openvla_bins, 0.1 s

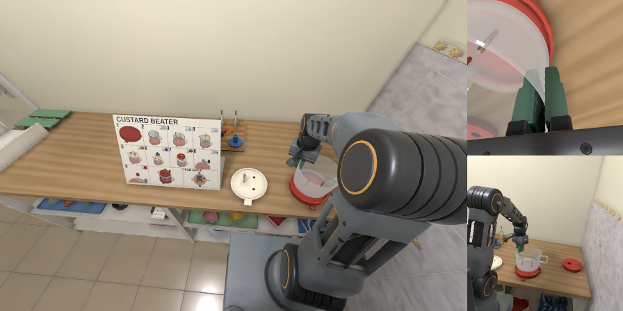R 264 32 634, 6 68 73, -83 -38 42, 5. Base. Camera 627, 0 -65 -76

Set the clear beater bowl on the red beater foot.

128 129 128 128 128 128 0 128 128 128
